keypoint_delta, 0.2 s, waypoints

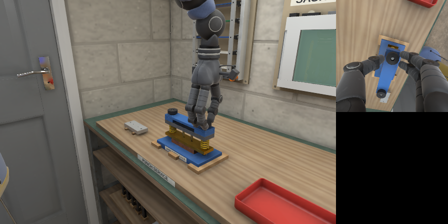R 109 246 623, -1 100 0, -64 0 -77, 37, tips 0 -31 177, 15 29 178, -15 29 178. Camera 1170, -1 34 94, 100 2 0

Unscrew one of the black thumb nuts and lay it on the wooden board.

R501501499510499479488499522t500500500i500500500m500500500
